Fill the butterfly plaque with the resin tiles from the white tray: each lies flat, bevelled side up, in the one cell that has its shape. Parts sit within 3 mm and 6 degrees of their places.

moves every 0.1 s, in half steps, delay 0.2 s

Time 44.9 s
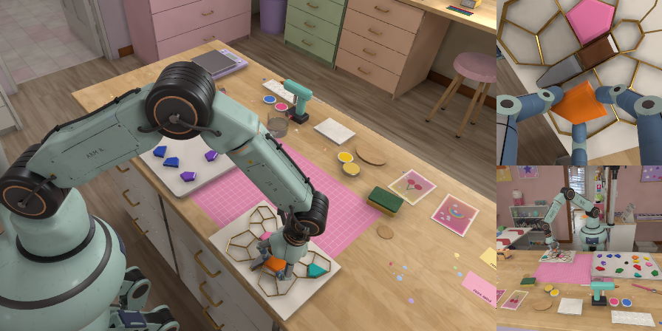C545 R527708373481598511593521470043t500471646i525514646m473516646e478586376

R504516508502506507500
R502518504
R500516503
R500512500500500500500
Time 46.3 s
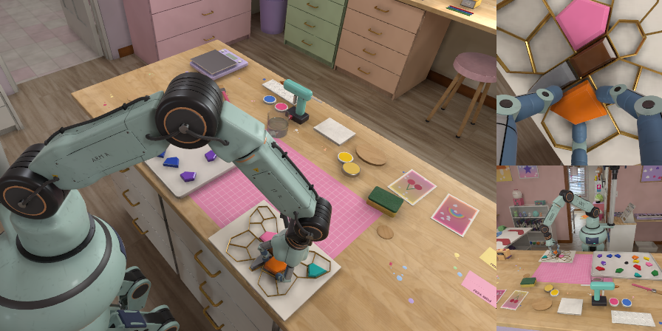C545 R528712374478597512591525467046t500470646i526515646m472516646e482591376

R495478509500492500500t500497500i503501500m499500500
R491480521500482500500i502501500
R480486542498464499500
R470490565498444496500
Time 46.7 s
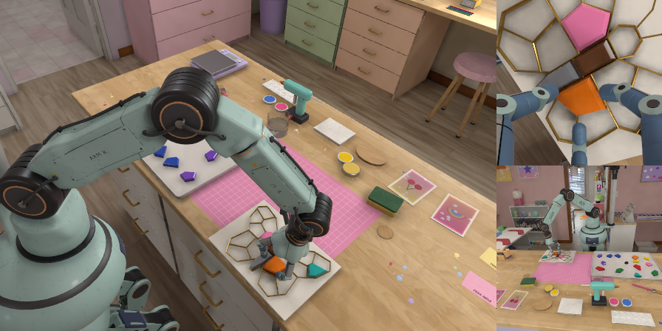C545 R527709375478597512592525469054t500465646i529517646m468518646e480588376

R461490583499428494500
R455492594499418494500
R454494598499414494500
R454494598501416496500
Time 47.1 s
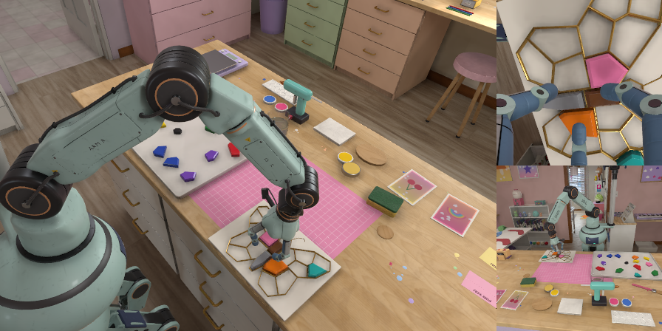C545 R521706387478598502597522506055t500464647i531518646m469518646e476583386

R454496596504416495500
R452496597504414495500
R451498596505416496500
R451500596505416496500
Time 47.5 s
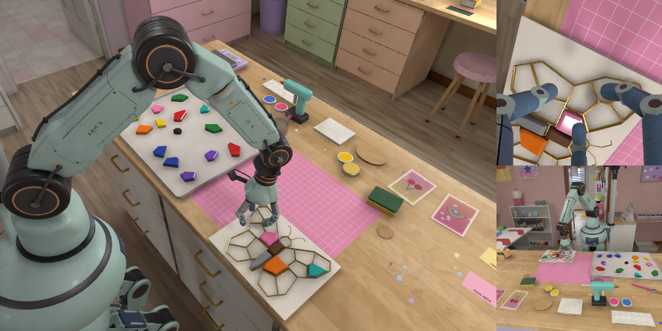C545 R511705408485598490574517565055t500464647i531518646m469518646e467577401

R452502597507414498500
R454502596508414499500
R453504593507416501500
R454504596507416501500
